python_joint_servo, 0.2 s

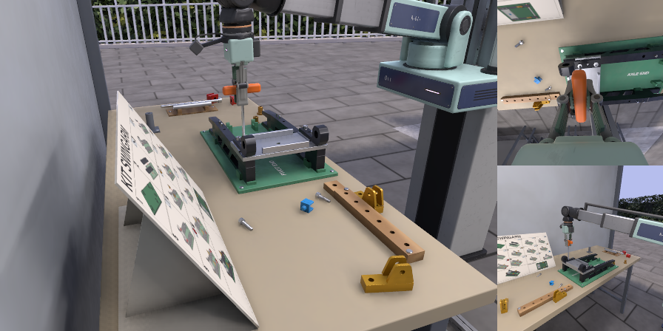R joints -14 99 143 143 0 -100 18, 760 178 1015, -2 0 -100, -7 -100 1, 16. Torso joints 642. Base. Camera 1010 989 1237, -28 -86 -43, -95 32 -3
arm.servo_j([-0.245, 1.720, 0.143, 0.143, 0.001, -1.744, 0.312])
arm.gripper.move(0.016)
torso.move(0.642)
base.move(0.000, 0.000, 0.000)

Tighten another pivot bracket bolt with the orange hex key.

arm.servo_j([-0.253, 1.720, 0.142, 0.142, -0.012, -1.741, -0.272])
arm.gripper.move(0.000)
